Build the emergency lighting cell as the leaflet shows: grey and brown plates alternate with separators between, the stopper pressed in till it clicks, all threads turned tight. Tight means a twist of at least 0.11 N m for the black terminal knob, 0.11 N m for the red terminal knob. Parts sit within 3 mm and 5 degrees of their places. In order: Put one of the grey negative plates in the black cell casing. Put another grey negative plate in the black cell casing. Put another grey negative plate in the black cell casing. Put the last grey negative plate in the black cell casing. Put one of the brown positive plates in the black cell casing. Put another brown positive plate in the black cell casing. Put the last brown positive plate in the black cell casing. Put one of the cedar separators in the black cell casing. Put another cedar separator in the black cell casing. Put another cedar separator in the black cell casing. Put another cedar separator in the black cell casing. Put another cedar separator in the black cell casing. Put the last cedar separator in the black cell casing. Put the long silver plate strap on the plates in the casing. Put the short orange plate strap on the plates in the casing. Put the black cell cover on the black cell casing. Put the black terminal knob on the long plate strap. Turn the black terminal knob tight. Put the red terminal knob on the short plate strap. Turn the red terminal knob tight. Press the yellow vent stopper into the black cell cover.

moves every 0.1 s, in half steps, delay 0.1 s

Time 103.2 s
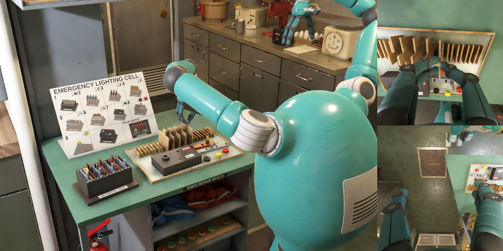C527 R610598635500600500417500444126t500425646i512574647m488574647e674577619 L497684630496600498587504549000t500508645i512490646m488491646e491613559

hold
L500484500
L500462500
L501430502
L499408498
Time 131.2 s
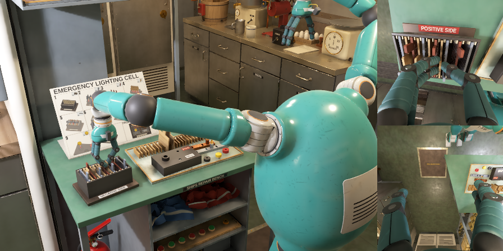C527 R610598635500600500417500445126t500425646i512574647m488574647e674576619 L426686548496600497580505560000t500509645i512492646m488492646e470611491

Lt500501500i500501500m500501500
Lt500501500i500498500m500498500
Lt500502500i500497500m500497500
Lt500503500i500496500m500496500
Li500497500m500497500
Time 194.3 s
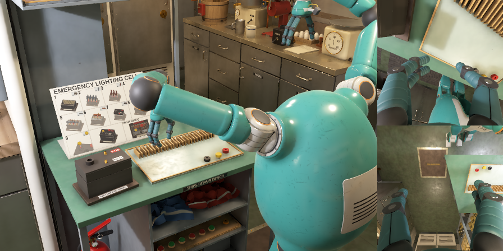C527 R610598635500600500417500445126t500425646i512574647m488574647e674577619 L478675570500600499562501578049t500539646i512473647m488473647e473601498

L603510546501562497500t500498500i500503500m500503500
L603510546499562498500t500490498i500510498m500510498
L601512545502562499500t500497500i500501500m500501500
L588522540502560499500t500488497i500507498m500507498
L571536532501552497500t500499501i500497501m500497501e518506571
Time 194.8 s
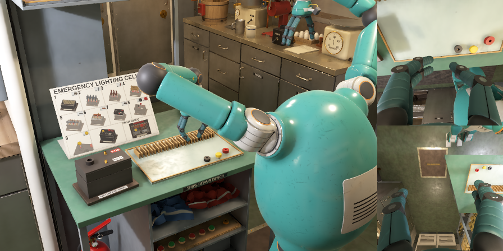C527 R610598635500600500417500445126t500425646i512574647m488574647e674577619 L506678583499600499596501530028t500525645i512480646m488480646e476598519

L549558522501532497500i500497501m500497501e511520559
L530576513e504532549
L513578505e498538536
L503564503m500499500e498530525
L500542500
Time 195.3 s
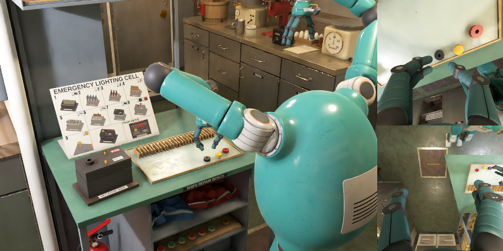C527 R610598635500600500417500445126t500425646i512574647m488574647e674577619 L518694588500600500600500504030t500524646i512477647m488477647e478604534

L499522498
hold
L500502500
hold
hold
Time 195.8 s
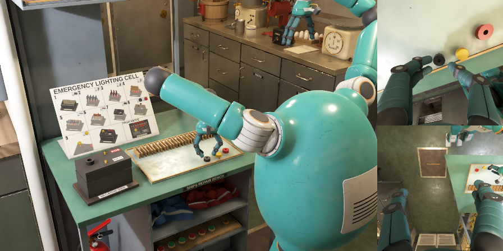C527 R610598634500600500417500444126t500425646i512574647m488574647e674577619 L518700588500600500600500505030t500524646i512477647m488477647e478607536

hold
L501510502
L500522504
L501526502
L500524500t500495500i500505500m500505500
L500514500t500494500
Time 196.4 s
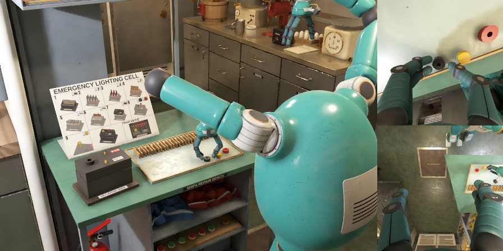C527 R610598635500600500417500445126t500425646i512574647m488574647e674577619 L518704589500600500600500505030t500524646i512477647m488477647e478609538

L500506500i500506500m500505500
L500502500t500494500i500506500m500505500
Lt500498500i500501500m500501500
Lt500494497i500504498m500504498
Lt500489495i500507497m500508497
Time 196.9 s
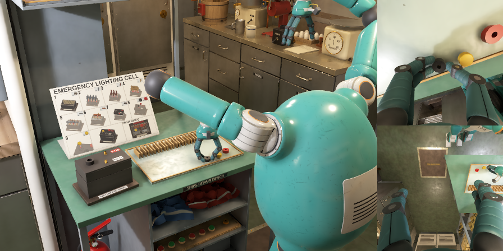C527 R610598634500600500417500444126t500425646i512574647m488574647e674577619 L518706589500600500600500505021t500519646i512482647m488481647e478610539

Lt500486494i500510496m500511496
Lt500487495
L500494500i500510497
L500486500
L500478500
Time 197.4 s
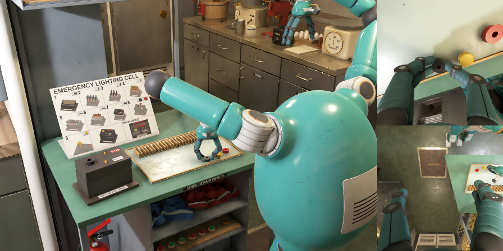C527 R610598635500600500417500445126t500425646i512574647m488574647e674577619 L518706589500600500600500505018t500517645i512483646m488482646e478610539

L500478500
L500486500
hold
hold
L500482500
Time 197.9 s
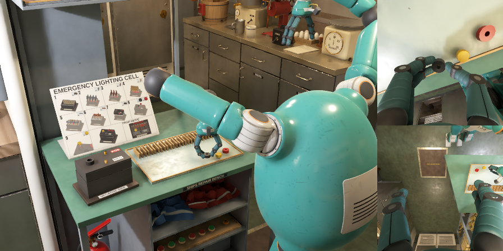C527 R610598635500600500417500444126t500425646i512574647m488574647e674577619 L518702589500600500600500505018t500517645i512483646m488482646e478608537

L500462500
L500432500e509462481
L498408501
L490398498
L478406490498494501500
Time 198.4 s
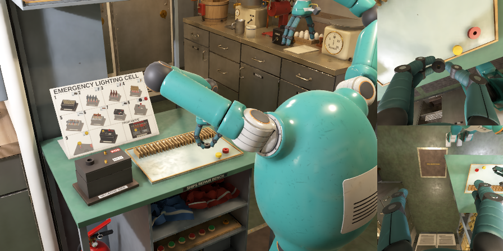C527 R610598634500600500417500444126t500425646i512574647m488574647e674576619 L518688589500600500600500505018t500517645i512483646m488482646e479601532

L467430484498460501500
L455460478500424500500e498476451
L444482472500406500500
L438492468498402501500
L433496466498400501500
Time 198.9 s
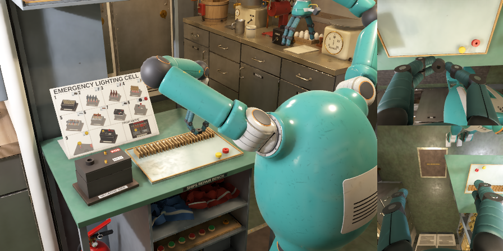C527 R610598635500600500417500445126t500425646i512574647m488574647e674577619 L508672584501600500587499550018t500517645i512483646m488482646e478594518

L432498465499400503500e493500444
L430500465499400503500e495500443
L430500465499402503500e495502445
L432498465498402501500e496506451
L432500465498400501500e496508451
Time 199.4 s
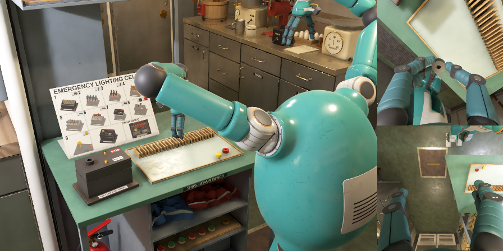C527 R610598634500600500417500444126t500425646i512574647m488574647e674576618 L490671574500600500511500599018t500517645i512483646m488482646e476595503

L430498465499400503500
L432498465501400502500
L432500465500402500500
L430500465498402501500
L430500465498400501500
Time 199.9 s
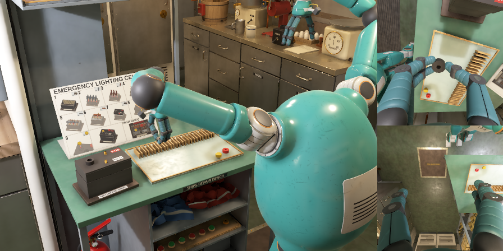C527 R610598634500600500417500444126t500425646i512574647m488574647e674577619 L471671564501600501426500568018t500517645i512483646m488482646e475599491

L432498465499400503500
L432498465499402503500
L432498465499402503500
L432500465498400501500
L432500465500400500500
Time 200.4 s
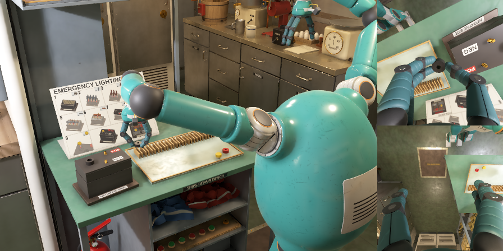C527 R610598634500600500417500445126t500425646i512574647m488574647e674577619 L452671554500600500402500481018t500517645i512483646m488482646e475602485

L432500465501402502500
L432498465499402503500
L432498465498400501500
L435498467501406502500t500489496m500511496
L447502475499426503500
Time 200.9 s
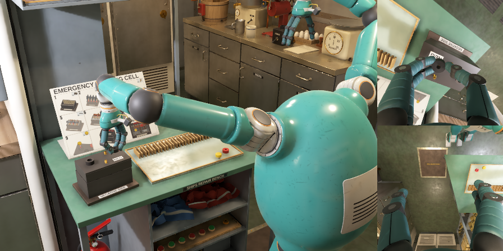C527 R610598634500600500417500445126t500425646i512574647m488574647e674577619 L433671545501600500457500410018t500517645i512483646m488482646e474604483

L464502483499448503500
L483504492500472500500
L495506498500492500500
hold
L500502500
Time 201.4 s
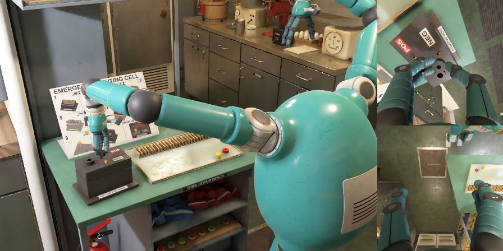C527 R610598635500600500417500445126t500425646i512574647m488574647e674577619 L425672540500600500498500400018t500517645i512483646m488482646e473605485

hold
hold
hold
L511506500
L519512498503500501500
L516516497
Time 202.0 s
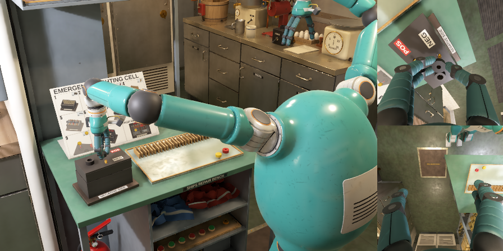C527 R610598635500600500417500445126t500425646i512574647m488574647e674577619 L427673540500600500497500400018t500517645i512483646m488482646e473606484

L507514497
L504514498
L503512501
L500508500
hold
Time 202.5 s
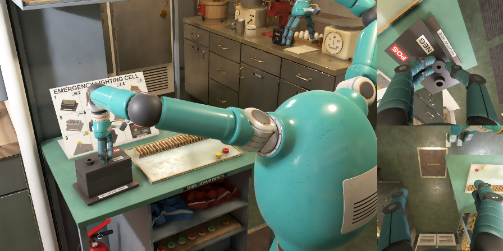C527 R610598635500600500417500445126t500425646i512574647m488574647e674577619 L428676540499600501498501400018t500517645i512483646m488482646e474607482

hold
hold
L500504500
L500508500500506500500
L498508501500534500500
L498502501500566500500
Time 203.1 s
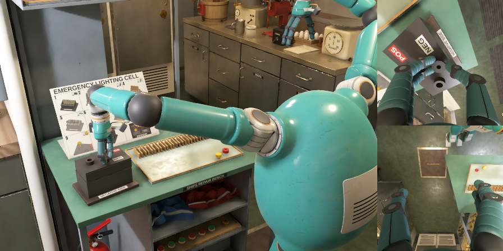C527 R610598635500600500417500445126t500425646i512574647m488574647e674577619 L428678540499600501496501400018t500517645i512483646m488482646e473607482

L498500501500592500500
L496500502499606498500e499500507
L496500502499612498500
L497500503500614500500
L497500503500614500500e496498506
